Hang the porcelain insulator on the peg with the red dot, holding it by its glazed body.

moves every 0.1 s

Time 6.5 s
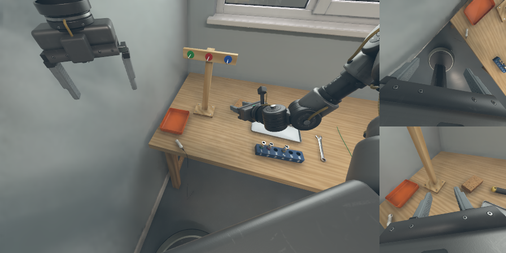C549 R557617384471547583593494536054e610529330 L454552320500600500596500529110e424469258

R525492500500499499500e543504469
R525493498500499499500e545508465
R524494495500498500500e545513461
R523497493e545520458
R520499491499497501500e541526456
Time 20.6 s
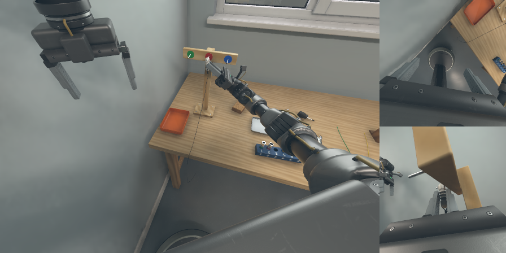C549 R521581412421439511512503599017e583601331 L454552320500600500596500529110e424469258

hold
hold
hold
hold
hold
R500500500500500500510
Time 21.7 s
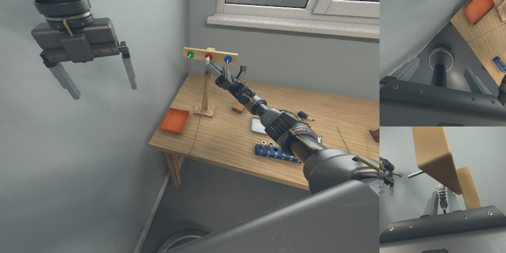C549 R521581412421439511512503599023e583601331 L454552320500600500596500529110e424469258

R511506496
R518510494
R524513490
R527516480
R526515469500499500514
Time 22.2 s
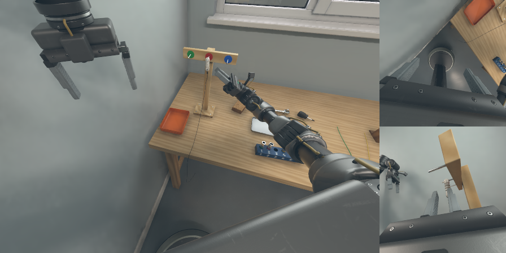C549 R530587407421440511512503599023e590605326 L454552320500600500596500529110e424469258

R517508462
R505500461501500500527
R497497469
R495497479
R497498490
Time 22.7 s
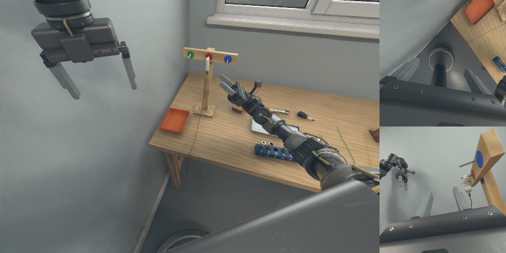C549 R533588390421440511512502599050e604612313 L454552320500600500596500529110e424469259

R499499497
hold
hold
hold
hold
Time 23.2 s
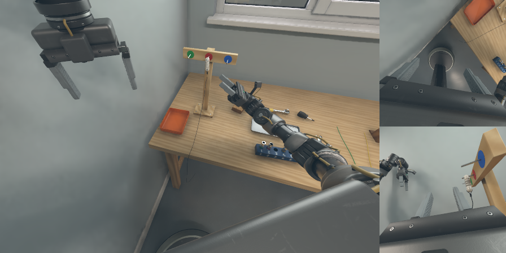C549 R533588390421440511512502599050e605612312 L454552320500600500596500529110e424469258

hold
hold
hold
hold
hold
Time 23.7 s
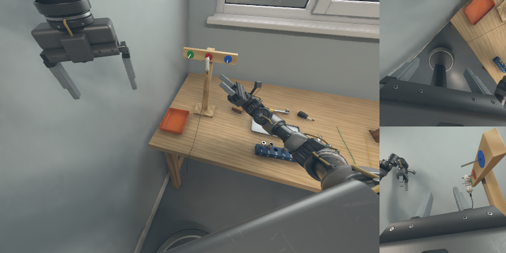C549 R533588390421440511512502599050e605612312 L454552320500600500596500529110e424469258

done
